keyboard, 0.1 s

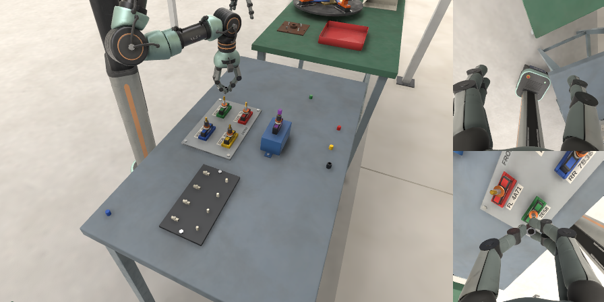R 0 576 914, 0 100 0, -98 0 -20, 2, tips 0 -10 145, 12 9 147, -12 10 146. L 75 518 1520, 0 100 0, 62 0 -79, 126, tips 0 75 145, 12 -74 147, -12 -74 147. Base. Camera 1512, 0 70 71, 100 0 0

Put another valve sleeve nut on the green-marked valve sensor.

R> a2 r1 s1 q1 x1
